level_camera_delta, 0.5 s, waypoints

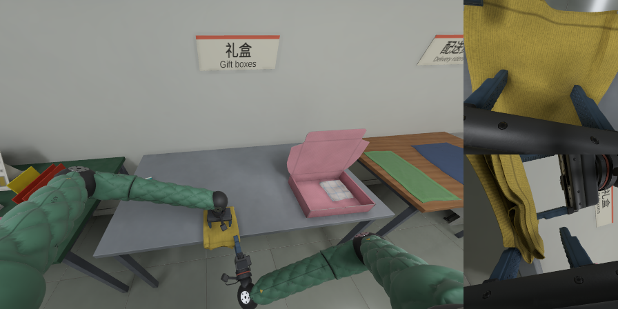R 19 802 332, -23 -18 96, 3 -98 -18, 54. L -61 796 405, 0 100 0, -100 0 -9, 91. Base. Camera 819, 0 62 78, 100 0 0

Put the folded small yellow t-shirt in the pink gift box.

R500497500500500500491 L500502500500500501500 B500500500
